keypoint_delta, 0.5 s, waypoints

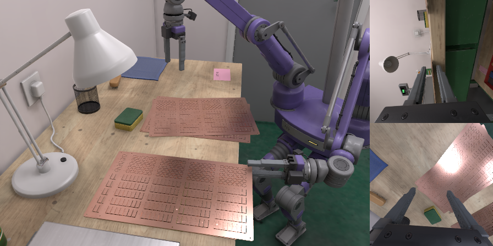R -36 423 1017, 0 100 0, 58 0 -82, 80. L 189 583 638, -100 1 7, 1 100 0, 26. Camera 588, 0 56 83, 100 0 0

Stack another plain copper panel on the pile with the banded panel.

R500500500 L565499566500501491500501490
